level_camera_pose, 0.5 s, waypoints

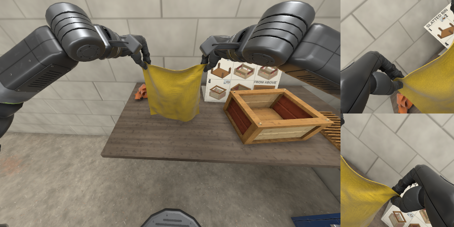R 122 166 405, -10 87 48, -17 -49 86, 0, tips 13 36 124, 25 46 124, 8 49 126, -10 43 56, -22 42 51. L -91 167 424, 19 88 44, -33 48 -81, 0, tips 12 -40 125, 23 -51 126, 6 -52 126, -10 -43 56, -22 -42 51. Base. Head 3 35. Camera 468, -1 70 71, 100 1 0
R531541351490587548483451586000t500500500i500500500m500500500r500500500l500500500 L477542356519588544467548419000t500500500i500500500m500500500r500500500l500500500 B500500500 E500500

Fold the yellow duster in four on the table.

R531543347491587549484450585000t504523491i496491496m496489494r500499501l501500500 L477543352519588544467548419000t505476491i497512495m500510495l501500500 E501500
